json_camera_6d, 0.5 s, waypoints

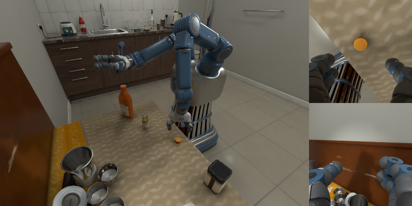R -202 -160 580, -51 30 -81, -86 -28 43, 61, tips 0 -43 116, 15 41 117, -15 41 117. L 141 139 809, 0 82 58, -100 0 0, 85, tips 0 54 116, 15 -53 118, -15 -53 118. Camera 681, -1 -82 -57
{"right": {"position": [-0.202, -0.160, 0.580], "rotation": [0.098, -0.912, -0.399, -0.857, -0.281, 0.432], "gripper": 0.061, "thumb": [0.000, -0.043, 0.116], "index": [0.015, 0.041, 0.117], "middle": [-0.015, 0.041, 0.117]}, "left": {"position": [0.141, 0.139, 0.809], "rotation": [-0.002, 0.577, -0.817, -1.000, 0.002, 0.003], "gripper": 0.085, "thumb": [0.000, 0.054, 0.116], "index": [0.015, -0.053, 0.118], "middle": [-0.015, -0.053, 0.118]}}

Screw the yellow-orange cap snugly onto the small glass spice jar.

{"right": {"position": [-0.137, -0.063, 0.725], "rotation": [0.024, -0.842, -0.539, -0.922, -0.227, 0.313], "gripper": 0.062, "thumb": [0.000, -0.043, 0.116], "index": [0.015, 0.041, 0.117], "middle": [-0.015, 0.041, 0.117]}, "left": {"position": [0.141, 0.139, 0.809], "rotation": [-0.002, 0.576, -0.817, -1.000, 0.001, 0.003], "gripper": 0.085, "thumb": [0.000, 0.055, 0.116], "index": [0.015, -0.053, 0.118], "middle": [-0.015, -0.053, 0.118]}}
